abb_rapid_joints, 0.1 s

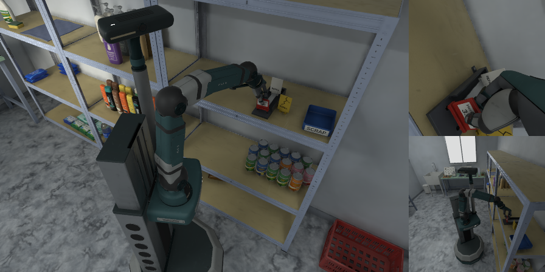R joints -49 -1 102 36 -32, 403 387 63, 34 -9 -93, 27 96 0, 0, tips 15 37 124, 20 53 125, 4 51 126. Torso joints 504. Base. Camera 270 -601 768, -10 72 -69, 99 12 -2
MoveAbsJ [-49.0,-0.7,102.3,36.5,-32.2], vmax, fine, tool0;
g_MoveTo 0.4;
Set_thumb [15.5,36.8,124.0];
Set_index [20.0,53.5,125.2];
Set_middle [4.1,50.9,125.6];
Set_torso [504.4];
Set_base [0.0,0.0,0.0];

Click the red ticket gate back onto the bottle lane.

MoveAbsJ [-49.0,-0.8,102.4,36.2,-33.1], vmax, fine, tool0;
g_MoveTo 0.0;
Set_thumb [16.5,53.0,117.9];
Set_index [19.7,42.6,120.9];
Set_middle [4.6,44.1,122.2];
